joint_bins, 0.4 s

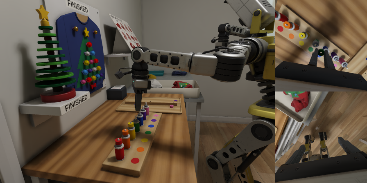R joints 116 48 -87 126 -63 97 -99, 306 -151 245, 0 0 -100, 0 -100 0, 110. L joints 103 113 -94 91 -99 93 -141, 222 650 122, 5 10 -99, 88 -47 0, 20. Torso joints 380. Base. Camera -279 989 356, 80 -54 -27, -58 -82 -5

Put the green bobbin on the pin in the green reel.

128 128 128 128 128 128 128 255 124 131 127 112 132 119 81 23 128 128 128 128
